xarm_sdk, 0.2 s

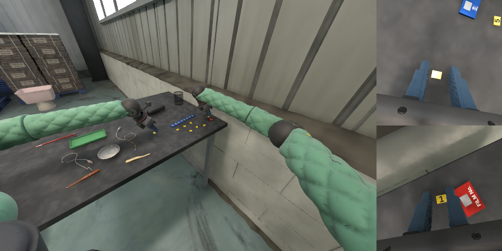R 969 78 23, 30 -36 -88, -77 -64 0, 21. L 691 379 33, 44 -21 -87, -41 -91 1, 29. Camera 148 28 484, 79 20 -57, 25 -97 0
right.set_servo_cartesian([969.1, 77.8, 22.8, 179.9, -28.2, -50.3])
right.set_gripper_position(160)
left.set_servo_cartesian([690.8, 378.5, 32.7, 179.6, -29.3, -24.3])
left.set_gripper_position(226)

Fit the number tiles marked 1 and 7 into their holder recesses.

right.set_servo_cartesian([969.3, 78.4, 18.9, 179.9, -28.3, -50.3])
left.set_servo_cartesian([690.9, 378.5, 32.7, 179.6, -29.3, -24.2])
